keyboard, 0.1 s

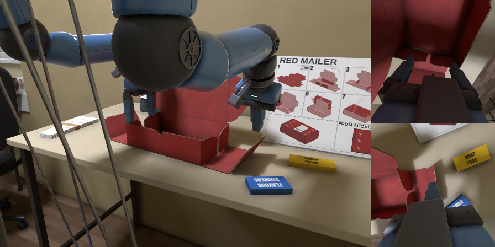R 185 214 660, 16 91 38, 83 9 -55, 0. L -147 242 854, -1 100 0, -55 0 -83, 93. Base. Camera 325, 0 30 95, 100 0 0

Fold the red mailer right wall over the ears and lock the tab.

R> d8 f21 w1 i3 l1
